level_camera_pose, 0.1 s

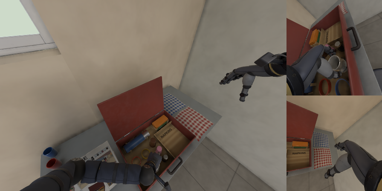R 394 264 335, 0 100 0, -5 0 100, 96, tips 15 -12 123, 21 106 124, 4 106 125, -13 107 122, -28 104 102. L 81 752 166, -1 100 1, -55 0 -84, 66, tips 15 -6 124, 24 -87 125, 6 -87 125, -10 -41 63, -22 -39 57. Base. Head -3 42. Camera 827, 0 67 75, 100 0 0
R598566334500600500495500600096t500500500i500500500m500500500r500500500l500500500 L520688292499600501445500416066t500500500i500500500m500500500r500500500l500500500 B500500500 E500500

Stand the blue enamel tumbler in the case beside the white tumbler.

Lr500500502l501500502
